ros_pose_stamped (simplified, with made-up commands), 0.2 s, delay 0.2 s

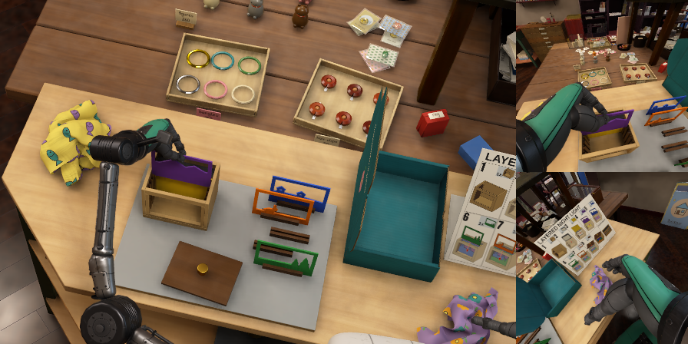R 418 -142 299, 42 63 -65, 62 -73 -31, 96, tips 15 -12 123, 21 106 124, 4 106 125, -13 107 122, -28 104 102. L 501 575 217, 22 -50 -84, -93 -37 -3, 0, tips 15 -39 125, 16 -53 126, 6 -44 67, -10 -42 59, -22 -41 54. Base. Camera -384 110 1694, 52 17 -84, 43 -90 9
right_pose: {position: {x: 0.4180, y: -0.1418, z: 0.2988}, orientation: {x: -0.873, y: -0.254, z: -0.319, w: 0.269}}
right_gripper: {position: 0.0960}
right_thumb: {thumb_x: 0.0149, thumb_y: -0.0120, thumb_z: 0.1231}
right_index: {index_x: 0.0211, index_y: 0.1056, index_z: 0.1242}
right_middle: {middle_x: 0.0039, middle_y: 0.1063, middle_z: 0.1253}
right_ring: {ring_x: -0.0126, ring_y: 0.1067, ring_z: 0.1216}
right_little: {little_x: -0.0281, little_y: 0.1044, little_z: 0.1022}
left_pose: {position: {x: 0.5010, y: 0.5750, z: 0.2173}, orientation: {x: 0.790, y: -0.542, z: 0.244, w: 0.149}}
left_gripper: {position: 0.0000}
left_thumb: {thumb_x: 0.0148, thumb_y: -0.0394, thumb_z: 0.1247}
left_index: {index_x: 0.0163, index_y: -0.0531, index_z: 0.1260}
left_middle: {middle_x: 0.0062, middle_y: -0.0437, middle_z: 0.0668}
left_ring: {ring_x: -0.0102, ring_y: -0.0417, ring_z: 0.0593}
left_little: {little_x: -0.0216, little_y: -0.0408, little_z: 0.0537}
base: {forward: 0.0000, left: 0.0000, turn_left: 0.000}

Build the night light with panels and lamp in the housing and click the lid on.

right_pose: {position: {x: 0.4181, y: -0.1420, z: 0.2987}, orientation: {x: -0.873, y: -0.254, z: -0.319, w: 0.269}}
left_pose: {position: {x: 0.5011, y: 0.5753, z: 0.2117}, orientation: {x: 0.790, y: -0.541, z: 0.246, w: 0.153}}
left_gripper: {position: 0.0005}
left_thumb: {thumb_x: 0.0159, thumb_y: -0.0458, thumb_z: 0.1220}
left_index: {index_x: 0.0174, index_y: -0.0462, index_z: 0.1233}
left_middle: {middle_x: 0.0062, middle_y: -0.0436, middle_z: 0.0676}
left_ring: {ring_x: -0.0104, ring_y: -0.0419, ring_z: 0.0592}
left_little: {little_x: -0.0207, little_y: -0.0400, little_z: 0.0542}
base: {forward: 0.0001, left: 0.0000, turn_left: 0.000}
